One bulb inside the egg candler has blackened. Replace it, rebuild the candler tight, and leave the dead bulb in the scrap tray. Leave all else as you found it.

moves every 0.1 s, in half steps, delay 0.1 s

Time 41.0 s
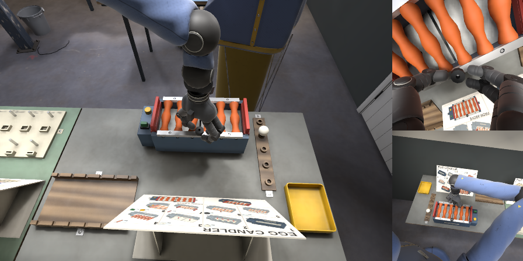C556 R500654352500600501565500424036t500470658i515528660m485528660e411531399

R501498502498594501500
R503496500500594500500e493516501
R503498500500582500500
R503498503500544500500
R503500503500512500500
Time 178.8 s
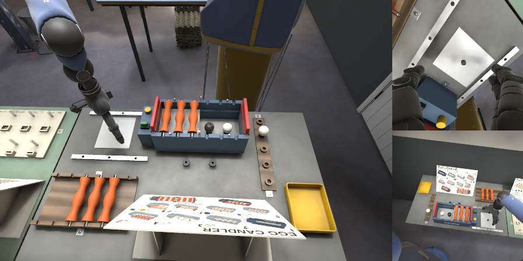C556 R417661371499600500453500588135t500420677i515578678m485579679e368539460

R541422502500568503500t500506500i500489500m500489500e511468491
R548422501500574503500t500505500i500488500m500489500e516466481
R551428501501576504500t500505500i500488500m500488500e514466480
R554442501501574504500t500507500i500488500m500489500e522456473
R561454500500572503500t500508500i500488500m500488500e529446467
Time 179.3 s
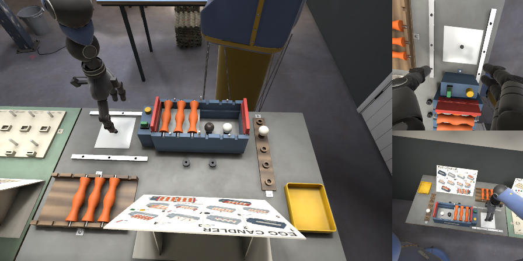C556 R429643371496600500521500598108t500430677i515561678m485562678e373529455

R565462502498570504500t500508500i500488500m500488500e528458465
R572474501498570504500t500509500i500488500m500488500e524478458
R575486501497570503500t500509500i500488500m500488500e530476453
R579492500497568503500t500509500i500488500m500488500e541458449
R582494500497568503500t500509500i500488500m500488500e542468445
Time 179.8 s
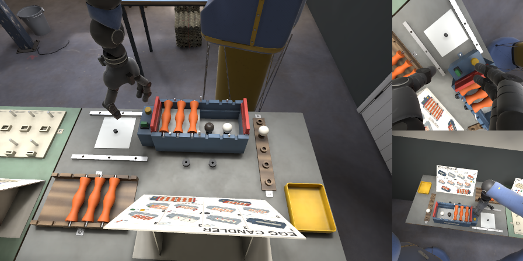C556 R448637371493600501577505563077t500444677i515542678m485543678e383517442

R585496503497570503500t500510500i500488500m500488500e537490442
R585500503497570503500t500512500i500489500m500488500e536498440
R585500501494570502500t500512500i500495500m500495500e543494439
R585500501494570502500t500512500i500497500m500496500
R586498502495570504500t500512500e550492438
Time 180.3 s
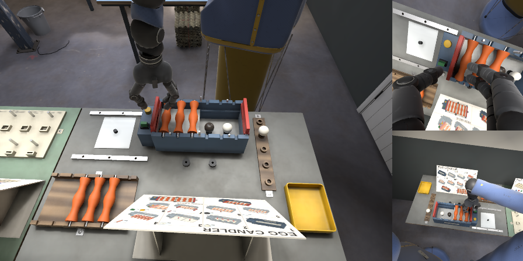C556 R471637371491600502600509501046t500461677i515530678m485530678e396513424

R585498503494570505500t500501500i500497500m500497500e567466442
R585498501493568504500t500502500i500499500m500499500e568468447
R586498502493570504500t500503500i500499500m500499500e559490443
R586500502493572504500t500501500e557506440
R588500501490574504500t500502500i500499500m500499500e564504442
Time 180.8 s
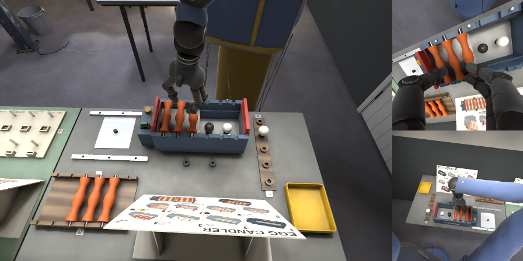C556 R492637371487599503582512444038t500468677i515528678m485528678e415507406

R589500502490574504500t500503500i500501500m500501500
R584512502493568504500i500501500m500501500e575492449
R571534502493560504500e576492453
R547548502494542502500e548518461
R515554503497520500500e511540472
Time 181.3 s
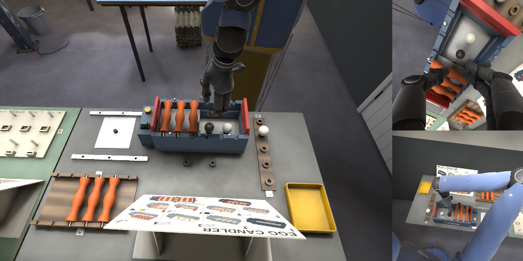C556 R514644371485599504530508405035t500471677i515528678m485528678e436507392

R498546504
R495532504
R500516503
R504506502
R504500502498500501500
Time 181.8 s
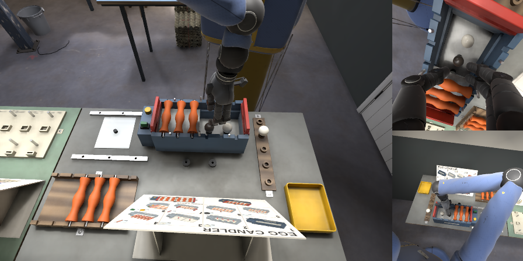C556 R513653371486599504528508404035t500471677i515528678m485529678e435514389

hold
hold
hold
hold
hold
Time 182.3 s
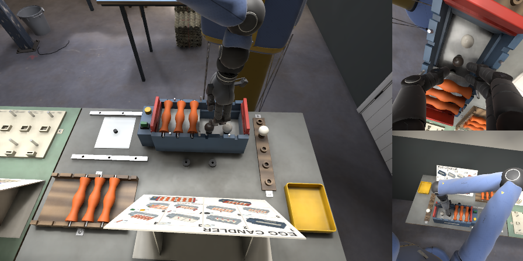C556 R513653371485599504527508404035t500471677i515528678m485529678e435514389

R501518502
R497538503
R494552502e495540485
R495556504e495540485
R495550504e494540487
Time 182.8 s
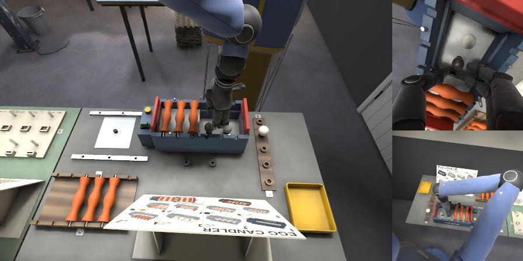C556 R512664371485599504527508404035t500471677i515528678m485529678e435521385

R495540504e492534491
R498528501
R500520503
R500510500
hold
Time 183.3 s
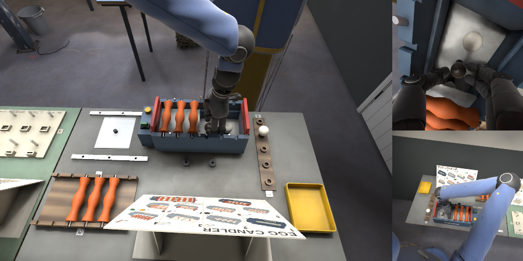C556 R511672372485599503527507404035t500471677i515528678m485528678e435527383

hold
hold
Rt500505500i500495500m500495500
hold
Rt500502500i500495500m500495500
Rt500502499i500499500m500499500
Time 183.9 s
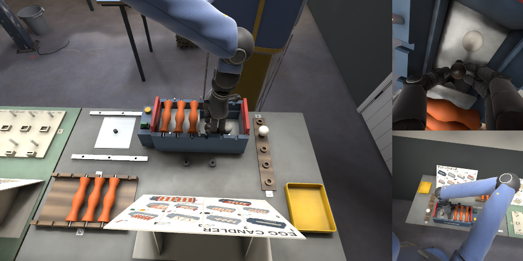C556 R511671372485599503527507404030t500472677i515525678m485525679e435527383

Rt500508497i500496498m500496498
Rt500513495i500493497m500492497
Rt500516495i500490497m500489497
Rm500490497
R503496500500494500500
R503496500503482500500t500514495
R503498500504468502500
R504498502507454505500e526486491
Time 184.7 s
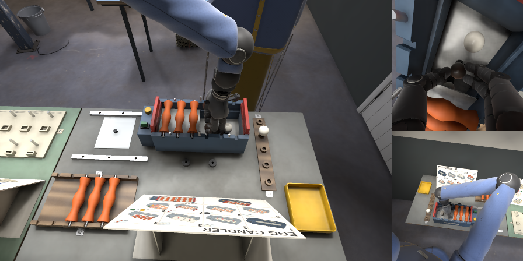C556 R511672372484599503540509409027t500474676i515524678m485523678e436527383

R506496500509442508500
R506496500512436511500
R507496502515436511500e554482483
R507492502515438508500
R507490502517432507500
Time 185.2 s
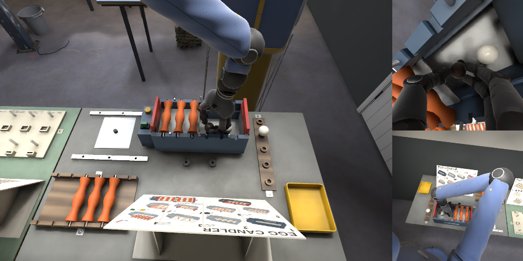C556 R511671371475597502582522447024t500476676i515523678m485521677e448521379

R507492502521420506500e539480493
R505496503522410504500t500505499m500496499e536480496
R503498503524408500500t500499501i500496499m500499500
R500498503522412494500t500498501i500498499m500501500e488488510
R497500503519416489500i500499500
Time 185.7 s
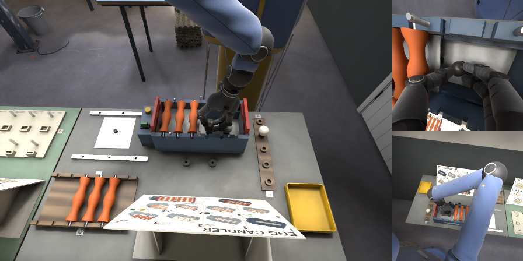C556 R512669371474596500593525528018t500480675i515520677m485520677e454515379

R496500501517416486500t500500501i500498500m500498500e449492523
R496498501515416484500
R497498500513416484500i500497499e440498528
R499500498512416487500
R500500500511414491500m500496499e466496519
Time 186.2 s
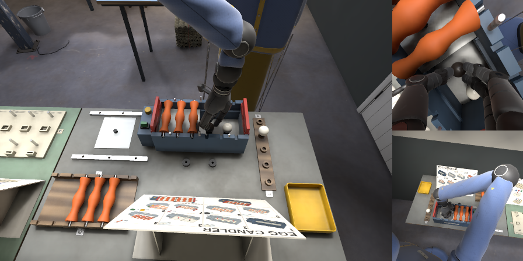C556 R511669371488599498544507589018t500481675i515521678m485521678e441513386

R503502500510410496500
R506502500510408505500e523486496
R508502501513406512500
R511504501517404520500e586480474
R511506501521406524500e607480468
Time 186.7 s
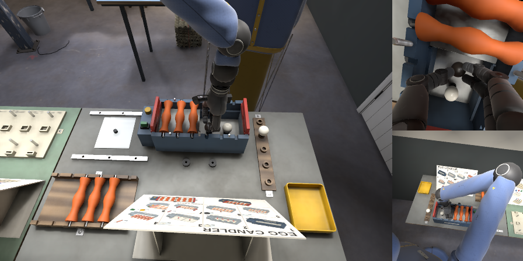C556 R511669371485599498467497594016t500482675i515520677m485521678e452507384

R511506501526406527500e620484468
R511508501532408525500m500495498e614492473
R510508502534410521500e602494480
R505504503535410512500t500501500i500498500m500498499e579492490
R503502503536412505500
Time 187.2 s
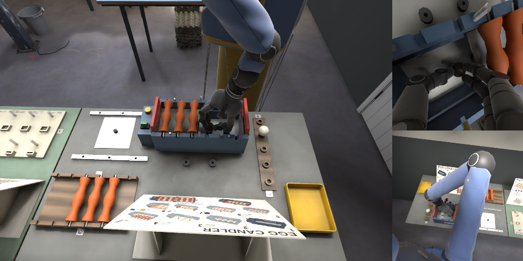C556 R513669371464593501411466529018t500481675i515521677m485521678e480502379

R500502503536416498500
R497502503533418490500
R496500501531420484500e461484516
R493500501527422479500
R493498501523424478500
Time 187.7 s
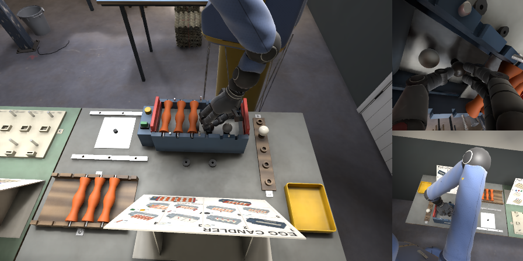C556 R513669372470595503419476447019t500480676i515521678m485522678e476497382

R493498501519422476500e427488523
R494498502516422476500
R494498502513438481500
R498500501506468489500
hold
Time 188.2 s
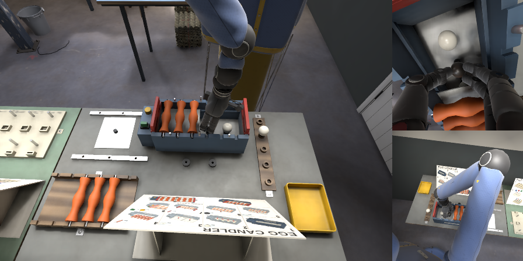C556 R511669372487599503468499405021t500478676i515521678m485521677e461495387

R501500502
hold
R501498502t500503499i500499500m500499500
R501494502500504500500t500501500i500499500m500499500e482510500
R503490500499510498500t500499500i500500499m500501500e466520500
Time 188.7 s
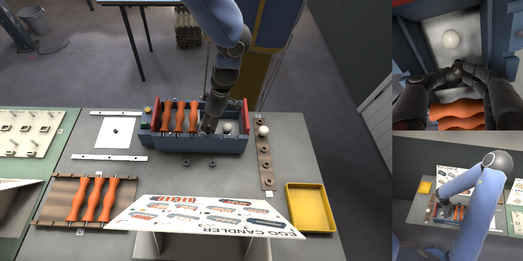C556 R511669372488599503468499405021t500478676i515521678m485521677e459495388

R503490500497520503500i500500499m500501500e470522496
R506492500495536510500i500501500m500499500e481536484
R513496502489558518500m500500501e489560469
R514500501484574522500i500501501e521554463
R513502500481580524500
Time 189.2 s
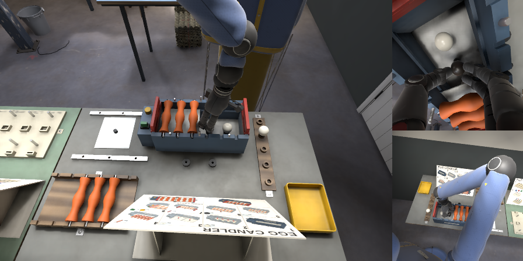C556 R512667372479598503432488428022t500477676i515522678m485521678e456505383

R513502500477580525500
R511502501474580522500
R507500502469582516500e540518482
R504500502467584510500
R501498502467584502500
